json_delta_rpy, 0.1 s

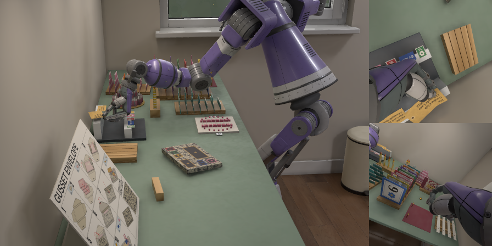R 394 -279 283, 2 14 -99, 81 58 10, 0, tips 33 78 94, 29 110 121, 5 40 64, -10 38 59. L 425 609 89, 45 82 -36, 41 17 90, 0, tips 15 -41 124, 23 -51 126, 6 -52 126, -10 -42 56. Base. Camera -805 1774 730, 55 -75 -37, -81 -59 -1

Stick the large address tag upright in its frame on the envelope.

{"left": {"position": {"x": 0.3, "y": -0.4, "z": 1.1}, "rotation": {"roll": 1.8, "pitch": 2.7, "yaw": 0.1}}}
